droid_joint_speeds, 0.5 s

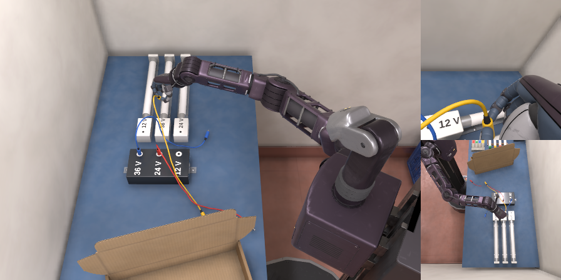R joints 69 32 -56 59 51 -59 43, 700 -214 163, 10 26 -96, 96 -27 3, 3, tips 15 27 90, 16 46 92, 6 38 53, -8 36 47, -19 36 43. Torso joints 654. Base. Camera 74 487 1211, 31 -50 -81, -86 -51 -1

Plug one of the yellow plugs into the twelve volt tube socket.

[-0.36, -0.28, 0.17, -0.33, -0.16, 0.89, 0.57, 1.00, 0.002, 0.008, -0.006, 0.001, -0.008, -0.008, 0.000, 0.000, 0.000, 0.000, 0.000, 0.000, 0.000, 0.000, 0.000, 0.003, 0.000, 0.000, 0.000]
